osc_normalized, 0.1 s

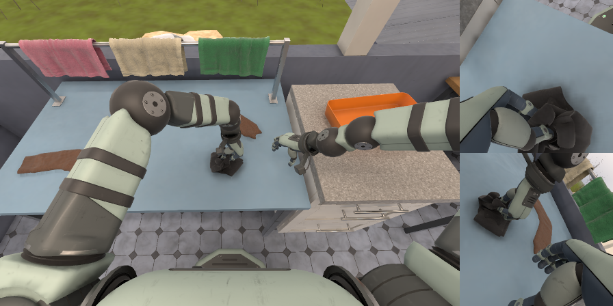R 461 -177 935, 0 0 -100, 82 57 0, 60, tips 13 3 105, 18 75 106, 3 75 106, -10 76 102. L 498 14 856, 0 54 -84, 1 84 54, 2, tips 12 -28 105, 18 -43 106, 4 -43 105, -11 -39 102. Base. Head 0 57. Camera 125 -2 1478, 54 0 -84, 0 -100 0

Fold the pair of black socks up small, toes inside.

[-0.004, -0.016, 0.003, 0.000, 0.000, 0.000, -0.49, 0.000, 0.000, 0.000, 0.000, 0.000, 0.000, 0.000, 0.000, 0.000, 0.000, 0.000, 0.000, -0.002, -0.016, -0.023, 0.023, -0.010, -0.006, 1.00, 0.000, 0.000, 0.000, 0.000, 0.000, 0.000, 0.000, 0.000, 0.000, 0.000, 0.000, 0.000, 0.000, 0.000, 0.000, 0.000, 0.000]
